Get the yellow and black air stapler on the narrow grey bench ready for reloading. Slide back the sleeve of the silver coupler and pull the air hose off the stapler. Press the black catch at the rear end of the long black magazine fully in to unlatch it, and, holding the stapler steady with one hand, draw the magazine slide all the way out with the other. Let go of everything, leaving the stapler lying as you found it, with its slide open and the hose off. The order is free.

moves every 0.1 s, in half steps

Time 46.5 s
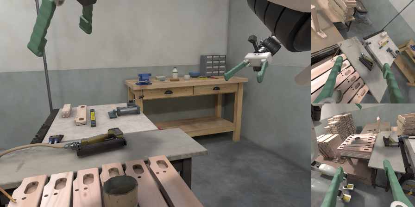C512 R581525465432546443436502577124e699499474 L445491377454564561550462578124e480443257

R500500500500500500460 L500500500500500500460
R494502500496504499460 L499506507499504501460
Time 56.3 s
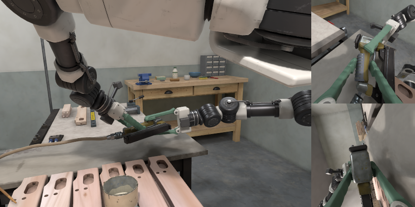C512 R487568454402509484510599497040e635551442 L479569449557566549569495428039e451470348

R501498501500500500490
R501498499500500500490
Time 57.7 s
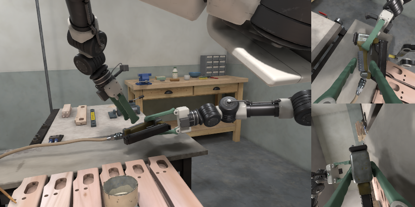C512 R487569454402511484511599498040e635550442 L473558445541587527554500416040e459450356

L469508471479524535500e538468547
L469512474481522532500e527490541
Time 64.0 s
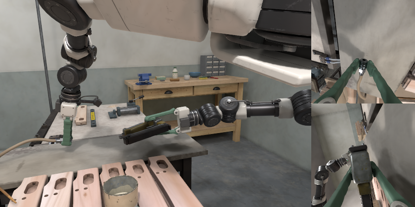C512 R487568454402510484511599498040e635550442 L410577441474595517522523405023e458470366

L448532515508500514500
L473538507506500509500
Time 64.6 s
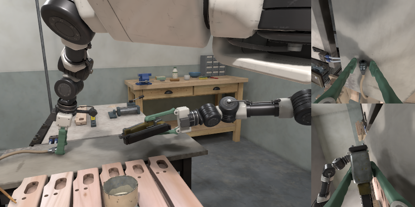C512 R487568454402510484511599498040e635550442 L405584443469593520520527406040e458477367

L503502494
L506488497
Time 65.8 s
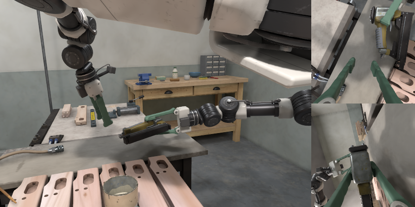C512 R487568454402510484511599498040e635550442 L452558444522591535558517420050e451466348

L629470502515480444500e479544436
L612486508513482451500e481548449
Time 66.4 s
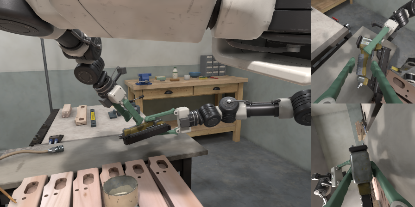C512 R487569454402510484511599498040e635550442 L476560447544577546570502429050e447477338

Le503496500
hold
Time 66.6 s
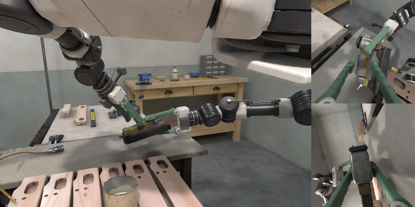C512 R487569454402510484511599498040e635550442 L476560447545577546570501429050e447476338

hold
hold
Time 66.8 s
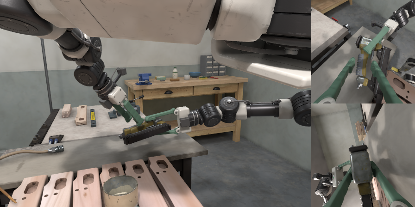C512 R487568454402510484511599498040e635551442 L476560447545576546570502429050e447476338

hold
L506510503
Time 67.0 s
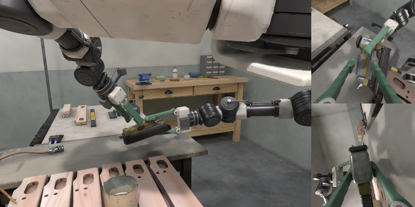C512 R487568454402510484511599498040e635551442 L476560447545576546570502429050e447476338

L508522506503500500500
L511534509e501504516
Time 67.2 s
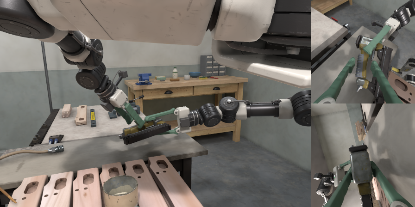C512 R487568454402510484511599498040e635551442 L477563448545576547570502429050e447478339

L511538509
L511532509
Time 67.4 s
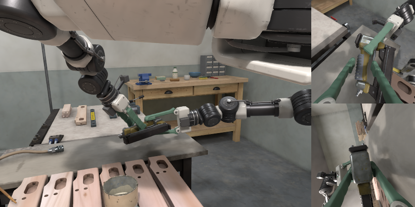C512 R487568454402510484511599498040e635550442 L479567449545576547570502429050e448478341

L510528504500500500460
L506512503500500500460
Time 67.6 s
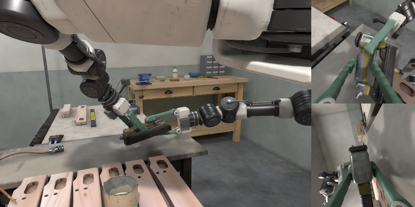C512 R487569454402511484511599498040e635550442 L479570450546576546570502429049e448479342

L504504501500500500460
L501500501501500501460
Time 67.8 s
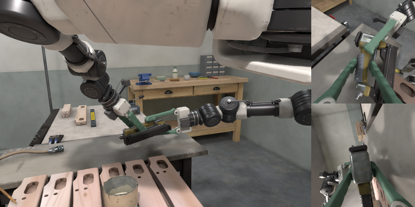C512 R487569454402511484511599498040e635550442 L479570450546576546570502429040e448479343

L503500500501500501490
L503500500500500500490
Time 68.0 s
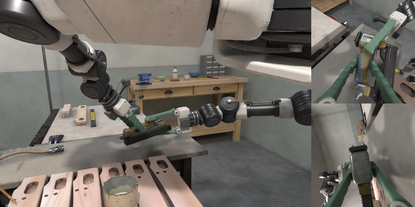C512 R487569454402511484511599498040e635550442 L479570450545576547570502429039e448479343

R497492497497500503520 L503500500500500500490
hold
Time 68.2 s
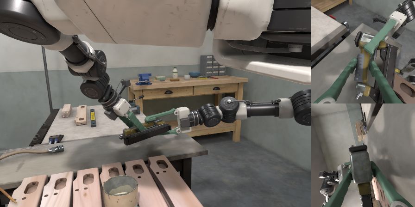C512 R487569454402511484511599498040e635550442 L479570450545576546570502429039e448479343

hold
L504498499
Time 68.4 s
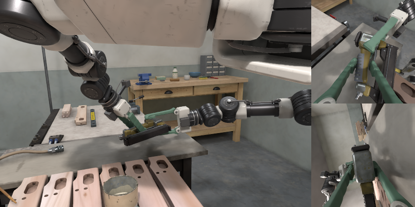C512 R487568454402510484510599498058e635550442 L479571450545576547570502429039e448479343

R500498497
hold
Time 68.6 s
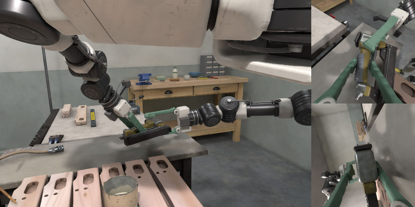C512 R487568454402510484510599497061e635550442 L479571449545576547570502429039e448479343

R503500497 L503492503501500499500
R511496494500496500500 L503490506501496499500
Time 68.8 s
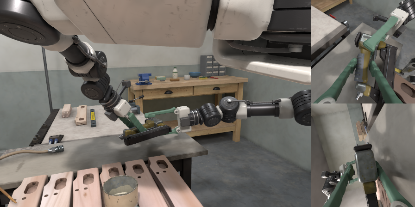C512 R487568454402509484510599497061e635550442 L480571450545576547570502429039e448480343

R527492490497490500500 L501486513499492499500
R552482485497484500500 L494480525497482500500
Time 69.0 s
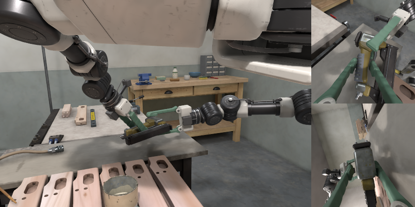C512 R490566453403509480510599497061e637550443 L480570451544576547572500431039e448479343

R572476482497482497500 L490476538499472501500
R565474481504494490500e559518509 L491470545499466501500
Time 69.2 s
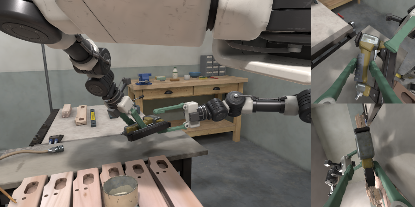C512 R498563452404510475511599498060e643550447 L479569455538577551580501440039e448479344

R544478476514514483486e552532488 L495464547496466499500
R520478472521528482500e537526483 L490460544497468500500
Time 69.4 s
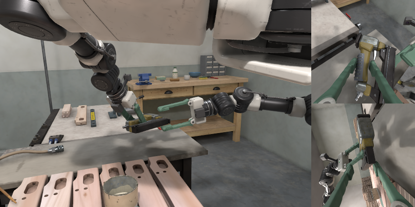C512 R501560449403518483518598503060e649553445 L478565460531578554587499451039e449478346

R502480476524534482500e513518482 L493464538499470499500
R489480477527538482500e486518474 L494470537497470497500
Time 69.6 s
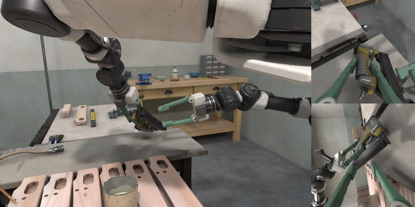C512 R501557447403525498525596510046e650555444 L477563464524580556592499462039e450476349

R475476477530540482500 L498464544499468496500
R469474477530538485500 L495466544497466497500
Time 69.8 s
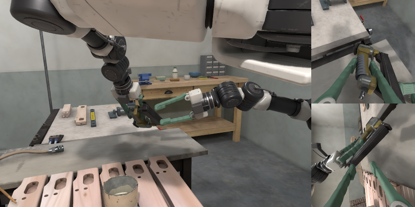C512 R497554444406530515533593516046e646557440 L476560469517580557596498474039e452475353

R476476481524530487500 L494468540497470497500
R486482486518522490500 L494472531499476499500
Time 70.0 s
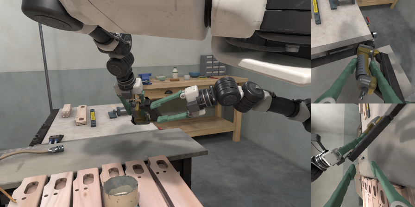C512 R495552442409533526538590520046e640556438 L476558473511581557599497484039e454473357

R494486491514514494500 L498478521501482499500
R499492496509508497500 L500484511501490499500
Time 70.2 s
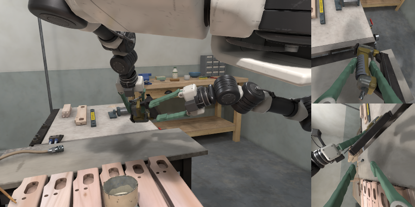C512 R495550442411533532541588523046e637555438 L476557475508582557600497490039e455472360

R500496497
hold
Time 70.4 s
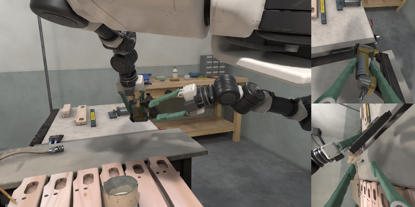C512 R495550441411533533541588523046e636554438 L475556476507582557600497491039e456471361

L503494497503500497500
hold
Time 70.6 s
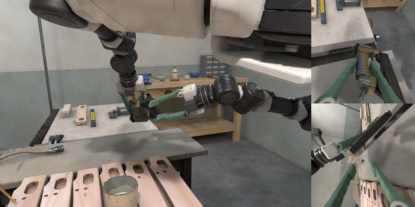C512 R495550441411533533541588523046e636554438 L475556476508582557600497491039e455471361

hold
R510502493499500501497 L509496492501502499500
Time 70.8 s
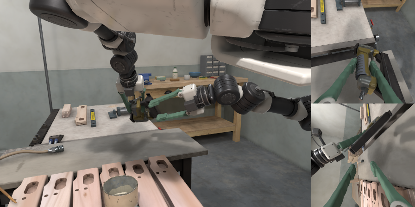C512 R495550441411533533541588523046e636554438 L476556476508582557600497491039e455472361

R521506487496500504500 L517502483499502499500
R537510478490500507500 L531512472496502496500
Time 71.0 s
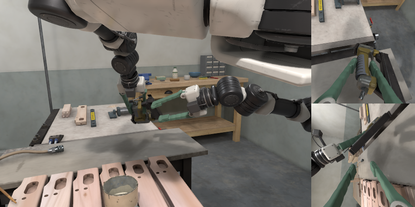C512 R497551440411532532540589521043e638555438 L478558474508582556599496490039e455471360

R550514468486500508500 L541518465493504496500
R548516469487500507500 L541520465493504496500
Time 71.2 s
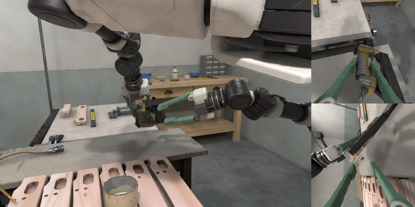C512 R503553436410531530537592515043e643558436 L482561470510584553599495489039e455472360

R538518473489500506500 L534518472496504496500e496508499
R524520482490500507500e521510493 L523522478e497518497
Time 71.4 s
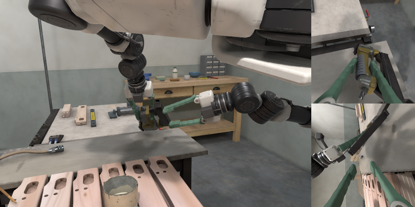C512 R507555434409531529535593512043e647561435 L486564467512585551599494488039e455472360

R514524486491500506500e524516487 L511524480500500497500e494520494
R506526483491498506500 L504522479e492520489
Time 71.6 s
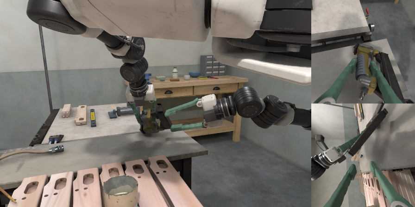C512 R508558432409530528533594509043e650562434 L487566466511584552599494488039e454474359

R504524479491500506500 L500526472
R503526477490500504500 L499536467
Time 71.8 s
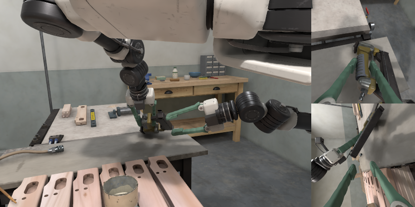C512 R508560430408529527531595505043e652564432 L487569463511584553599494488039e453476357

R500526480490500504500 L499538470
R499524484493500504500 L500532480
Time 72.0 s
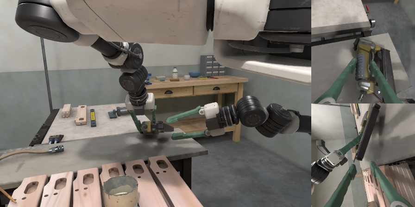C512 R508563428408528526530595502043e653566429 L487573460511584553599494488039e452478355

R500518489494500506500 L500528489
L500516494
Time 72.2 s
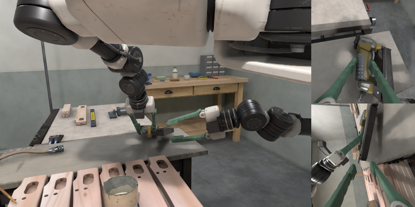C512 R508565427407527525528596500043e653567428 L486576458511584553599494488039e452479354

R501504499
hold
hold
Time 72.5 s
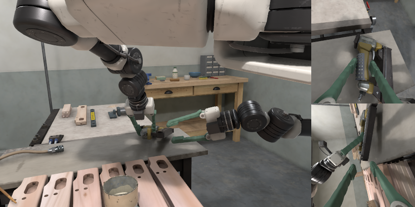C512 R508565426407527525528596500043e654567428 L486576458512584552599494488039e452480354

hold
hold
R499500504
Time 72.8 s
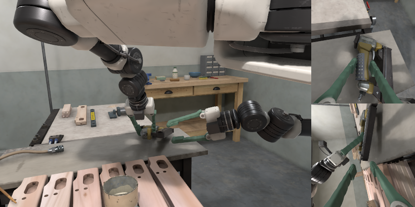C512 R508565427407527525528596500043e654567428 L486576458512584552599494488039e452480354

hold
hold
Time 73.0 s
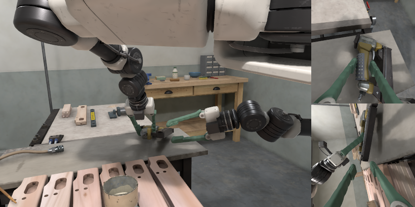C512 R508565427407527525528596500043e653567428 L486576458512584552599494488039e452480354

hold
R489508500503500500503
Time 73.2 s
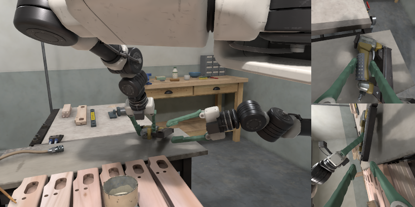C512 R508565427407527525528596500043e653567428 L486576458512584552599494488039e452480354

R475514503504500501500
R463514505504500501500
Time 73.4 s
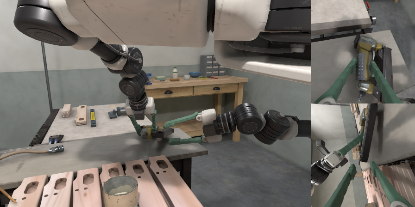C512 R505567427407526526527596502046e651567427 L486576458512584552599494488039e452480354

R459514507
R462512507501500501500
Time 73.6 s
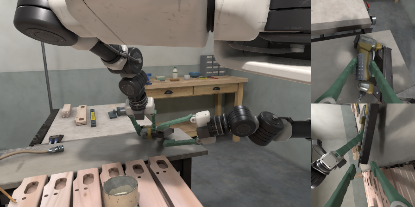C512 R500569428407526526527596503046e648566426 L486576458512584552599494488039e452480354

R470506507
R484502504
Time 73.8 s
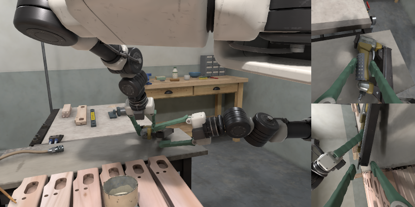C512 R497569429407525526527596503046e645566426 L486576458512584552599494488039e452480354

hold
hold
R500500500500500500460
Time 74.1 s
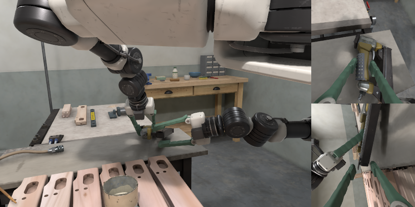C512 R497569429407525526527596503046e644566426 L486576458512584552599494488039e452480354

R500500500500500500460
R500500500500500500460
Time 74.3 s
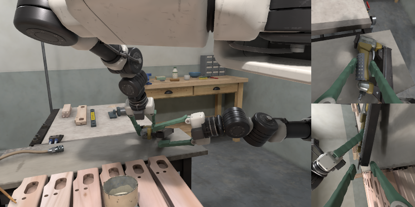C512 R497569429407525526527596503040e644566426 L486576458512584552599494488039e452480354

R501500501500500500460
R501500501500500500466
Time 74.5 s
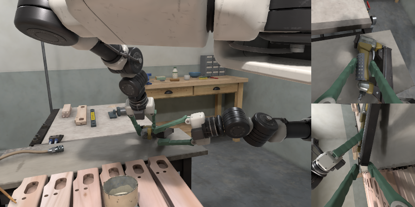C512 R497569429407525526527596503025e644566426 L487576458511585552599493489039e452480354

hold
hold
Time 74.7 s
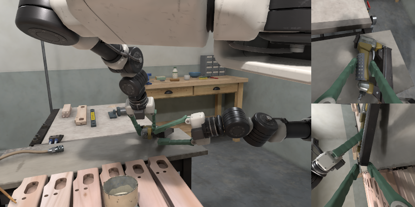C512 R497569429407525526527596503024e644566426 L487576459512585552599493489039e452479355

hold
R500498500
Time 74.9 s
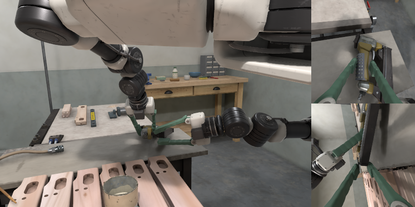C512 R497569429407525526526596503024e644566426 L487576459512585552599493489039e452480355

R499496490
R495492477
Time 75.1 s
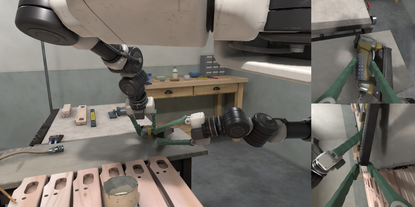C512 R496569428407525526526596503024e644566425 L487576459512585552599493489039e452480354

R490488459
R488486448
